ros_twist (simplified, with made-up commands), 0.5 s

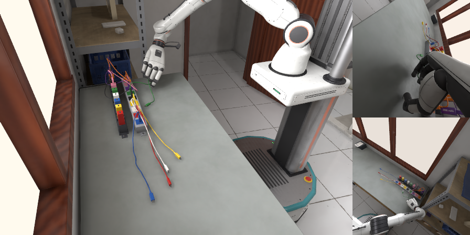R 654 -318 14, 37 -8 -93, 21 98 0, 35, tips 22 27 164, 22 106 165, 9 62 105, -14 57 94, -30 55 84. Base. Camera 882 820 651, -25 -76 -61, -95 31 0

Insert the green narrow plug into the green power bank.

twist: {linear: {x: -0.072, y: 0.027, z: 0.041}, angular: {x: 0.21, y: -0.14, z: -0.19}}
gripper: {position: 0.017}
thumb: {thumb_x: 0.004, thumb_y: 0.024, thumb_z: -0.013}
index: {index_x: 0.004, index_y: -0.022, index_z: -0.012}
middle: {middle_x: 0.001, middle_y: 0.000, middle_z: 0.002}
ring: {ring_x: -0.002, ring_y: 0.000, ring_z: 0.000}
little: {little_x: -0.001, little_y: 0.000, little_z: 0.002}
cmd_vel: {linear: {x: 0.000, y: 0.000}, angular: {z: 0.000}}
